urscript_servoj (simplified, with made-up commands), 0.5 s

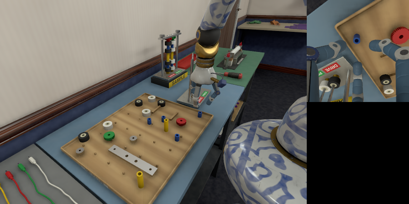R joints -4 24 -30 130 22 31 -73, 376 -133 859, -1 0 -100, 87 50 -1, 43, tips 0 -30 146, 26 15 146, -25 14 146. Torso joints 515. Base. Camera 184 442 1220, 50 -69 -52, -82 -57 -4
servoj([-0.0653, 0.4205, -0.5180, 2.2650, 0.3880, 0.5484, -1.2770])
rq_move(178)
set_thumb([0.000, -0.030, 0.146])
set_index([0.026, 0.015, 0.146])
set_middle([-0.025, 0.014, 0.146])
set_torso([0.515])
set_base([0.000, 0.000, 0.0000])

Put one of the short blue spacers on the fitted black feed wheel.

servoj([-0.0062, 0.4610, -0.4649, 2.2740, 0.4455, 0.4972, -1.3348])
rq_move(183)
set_thumb([0.000, -0.028, 0.146])
set_index([0.024, 0.014, 0.146])
set_middle([-0.023, 0.013, 0.146])
